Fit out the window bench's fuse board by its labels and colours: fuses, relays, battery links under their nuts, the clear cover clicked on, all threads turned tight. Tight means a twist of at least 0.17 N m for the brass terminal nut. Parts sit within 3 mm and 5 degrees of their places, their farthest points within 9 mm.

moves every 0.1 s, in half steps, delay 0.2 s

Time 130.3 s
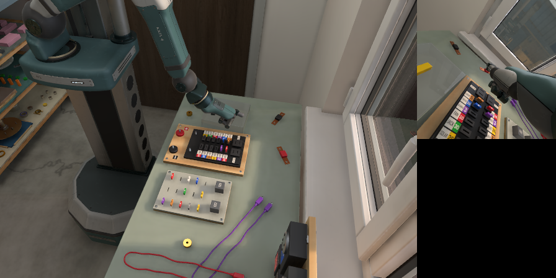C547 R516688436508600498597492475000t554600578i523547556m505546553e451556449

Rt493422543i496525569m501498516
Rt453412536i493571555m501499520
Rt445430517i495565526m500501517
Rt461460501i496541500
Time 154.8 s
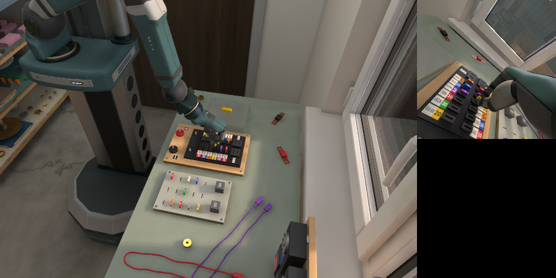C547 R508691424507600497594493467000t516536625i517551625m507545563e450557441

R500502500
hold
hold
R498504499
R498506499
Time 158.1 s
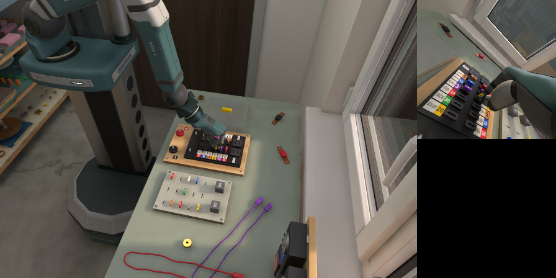C547 R508695424506600496594493467000t515543622i516555626m507545563e452560441

R487526505
R488522503t507529483
R488520503t506529482i510455472
R490518502
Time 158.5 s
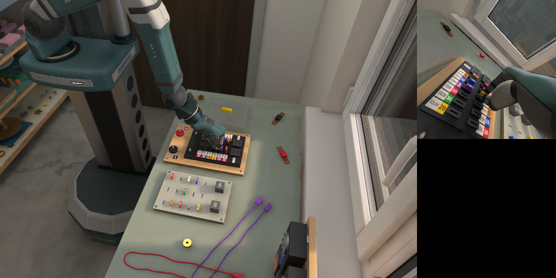C547 R507696424507600496594493467000t515547621i516558627m507545563e452561440

R493512501
R496504500
R496504500
hold
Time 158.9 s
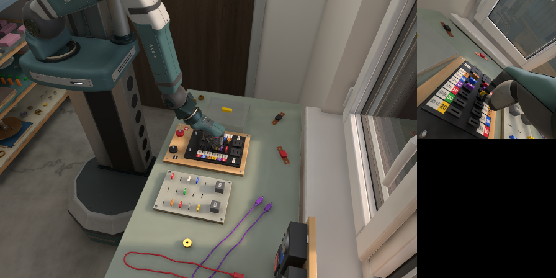C547 R507696425507600496594493467000t514548620i516559627m507545563e452561440

hold
R496504500t505524487i508459477
R497502501t504520490i507463481
Rt504518491i506466483
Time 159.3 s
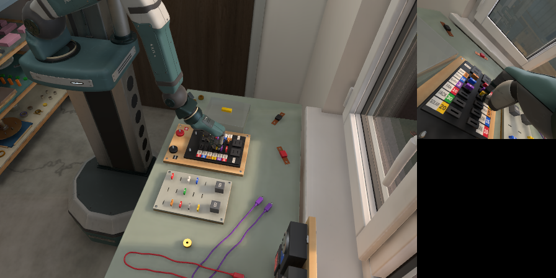C547 R507696424506600497594493467000t514548620i516559627m507545563e452561441

Rt504517492i506468485
Rt504515493i505470486
Ri505471487
Rt504512495i504474489
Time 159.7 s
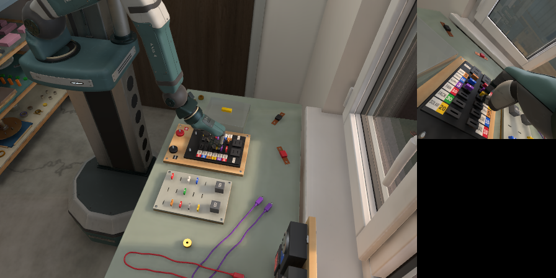C547 R507696425506600497594494467000t513546621i516558627m507545563e452561441

R498502499t504509497i504477491
R498500499t503507498i503479493
Rt503506498i502481493
Rt503506498i503484495
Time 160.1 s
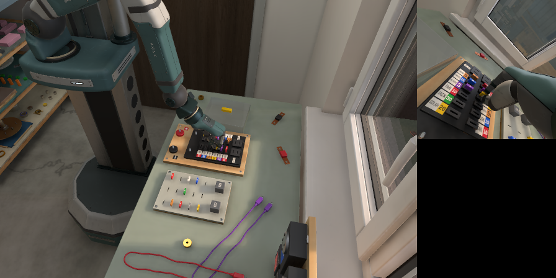C547 R507696424506600497594494467000t514545622i516558627m507545563e452561441

Ri503485495
Rt503506498i503486496
Rt502505498i501488496
R499502502t502504499i501489496
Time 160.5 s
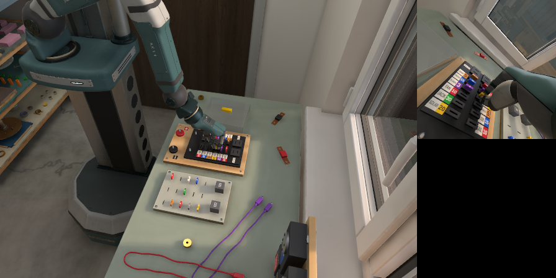C547 R507695424505600497594494467000t514543623i517557627m507545563e452560441

R500500500t502503499i501490497
Rt502503499i501491497
R497498501i501492498m500500501
R499496502t501503499
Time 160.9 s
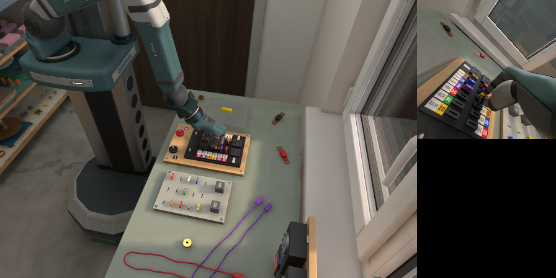C547 R507695424505600497594494467000t515541623i516557627m507545563e452560441

R500494500i501493498m500500502
hold
R500498500m500500502
hold
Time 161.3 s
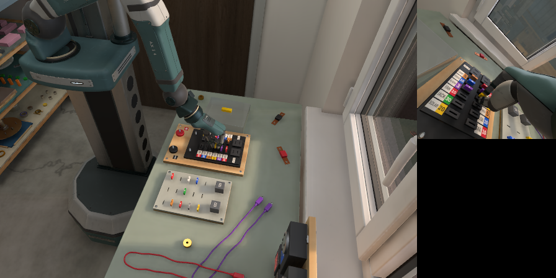C547 R507695424505600497594494467000t515540623i516556627m507545565e451560441

hold
R496500500t500503499
R491500500
R491502500
R493504501
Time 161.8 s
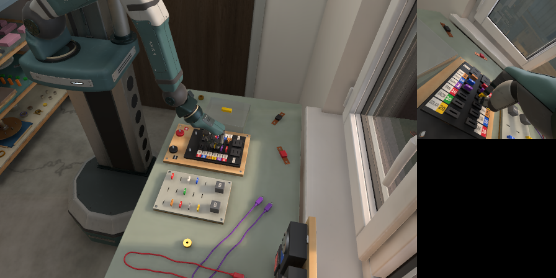C547 R506695425505600497594494467000t515540624i516556626m507545566e451559441

R495506502
R497504501
R500502500
hold
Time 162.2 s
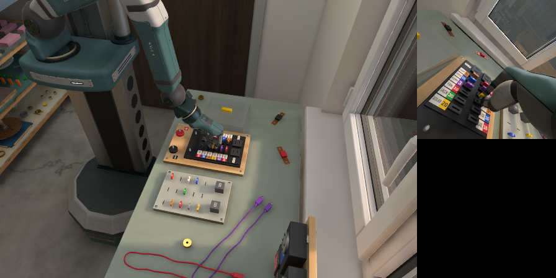C547 R505695425505600497594494467000t515539624i516555626m507545566e451560441

hold
R500502500499500497500i501496499m500500501
Rt500501500i500499500m500500501
R500500500500500500500t500499500i500501500m500500499
Rt500496500i500503500m500500499
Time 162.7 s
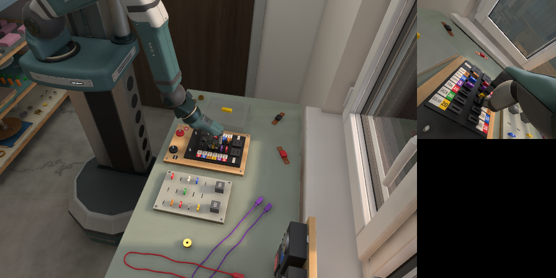C547 R505696425506600496594493467000t515539624i516555626m507545566e452560441

Rt500496500i500503499
hold
hold
Rt500498500
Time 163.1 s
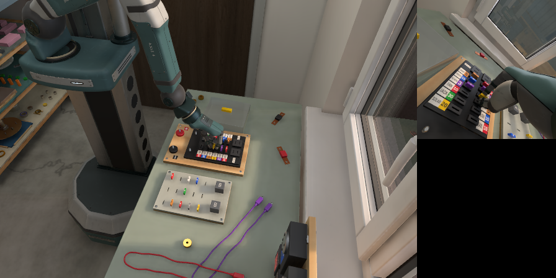C547 R506695425506600496594493467000t515537623i516558626m507545566e452560441

hold
hold
Ri499502500m500500501
Rt500501501i499501500m500499503
